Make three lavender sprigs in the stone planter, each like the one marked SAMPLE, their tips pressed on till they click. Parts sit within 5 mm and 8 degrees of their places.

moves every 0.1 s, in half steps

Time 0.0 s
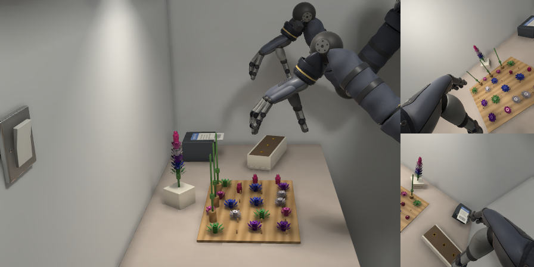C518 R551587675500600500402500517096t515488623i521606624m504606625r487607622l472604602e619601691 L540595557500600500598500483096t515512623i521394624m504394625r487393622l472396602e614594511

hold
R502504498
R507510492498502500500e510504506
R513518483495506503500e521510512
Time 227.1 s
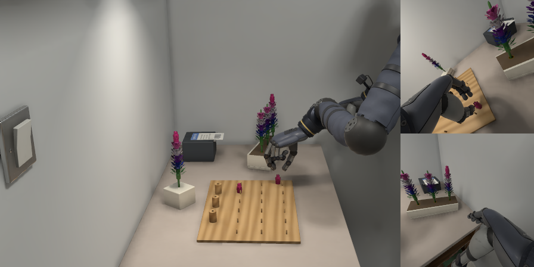C518 R607636678455586478452497587096t515488623i521606624m504606625r487607622l472604602e721603679 L550645623484599502598516489017t515469624i524437626m507437625r490460566l479461560e587596537

L500518500
hold
hold
hold
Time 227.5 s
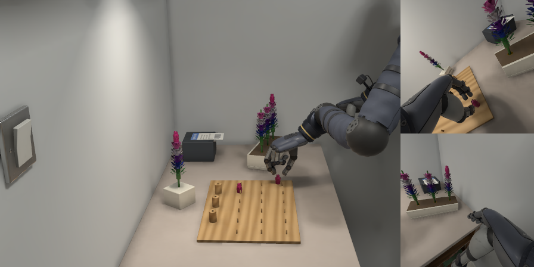C518 R607636679455586478452497587096t515488623i521606624m504606625r487607622l472604602e721603678 L550649622484599502598516489017t515469624i524437626m507437625r490460566l479461560e588596538

L498508502
L497518505
L499522504
L500522502
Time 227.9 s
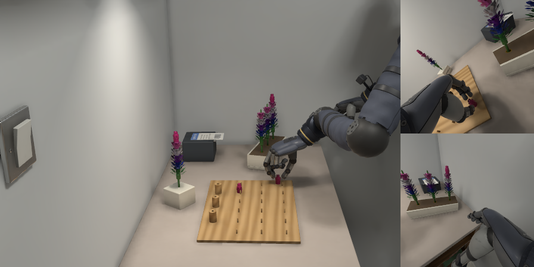C518 R607636679455586478452497587096t515488623i521606624m504606625r487607622l472604602e721603678 L549652623484599502598516489017t515469624i524437626m507437625r490460566l479461560e588597539

L500518500
L500512500
hold
L500502500
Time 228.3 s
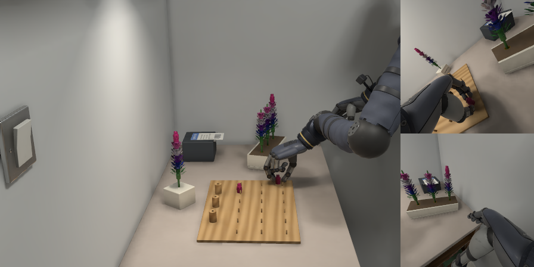C518 R607636678455586478452497587096t515488623i521606624m504606625r487607622l472604602e721603678 L549655623484599502598516489017t515469624i524437626m507437625r490460566l479461560e589598539

Lt500497500i500505500m500504500
Lt500496500i500506500m500505500
Lt500496500i500506499m500505500
Lt500496500i500507499m500505500
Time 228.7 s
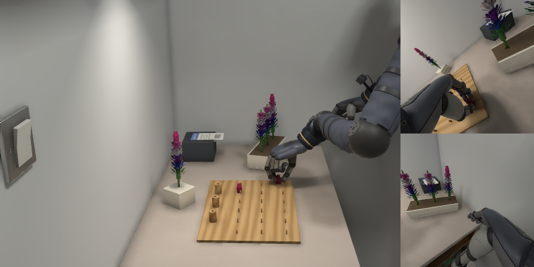C518 R607636678455586478452497587096t515488623i521606624m504606625r487607622l472604602e721603678 L549655623484599502598516489010t515466624i524442626m507441625r490460566l479461560e589598539

Lt500499500i499501500m500501500
Lt501495498i499502499m500502499r500500499l500500499
Lt501490497i499503499m499503498r500500497l500500497
Lt501488496i499506498m499505497
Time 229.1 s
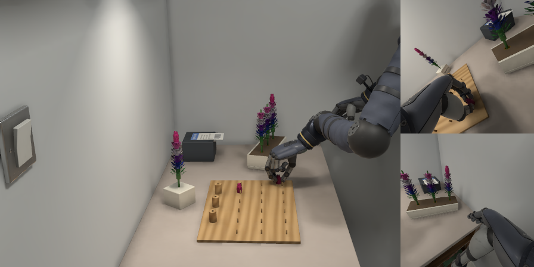C518 R607636678455586478452497587096t515488623i521606624m504606625r487607622l472604602e721603678 L549655623484599502598516489008t515465624i524443626m506442625r490460564l479461558e589598539

Lr500500497l501500497
Li498507498m500505498r500500497
Lr500500497l501499498
Lr500500497l500499498
Lr500500497l500500498
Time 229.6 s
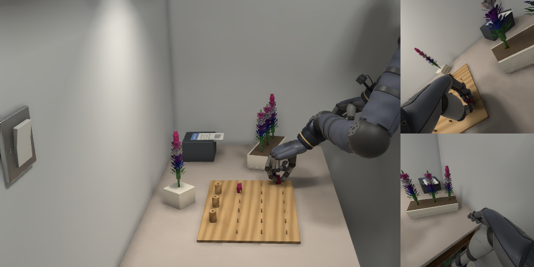C518 R607636678455586478452497587096t515488623i521606624m504606625r487607622l472604602e721603679 L549655623484599502598516489007t515465624i523444626m506443625r490460560l479460554e589598539

L500496500t501487496i499507497m500506497l500500498
L500478502t502482493i498509496m500508496r500499498l500499498
L501456506t502481493i498509496m500509496e486490501
L510436525500504500500r499499499l500499499e478488513
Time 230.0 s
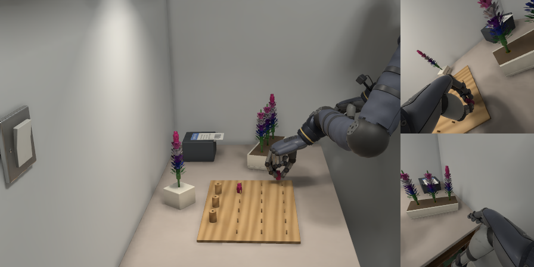C518 R607636678455586478452497587096t515488623i521606624m504606625r487607622l472604602e721603679 L549652623484599502598516489006t515464624i524444625m507443625r491459558l479459552e588597539

L518426543498510498500m499509496r499499499l500499499
L521422557498514498500
L522424563500516498500
L523428565500516498500r500499499
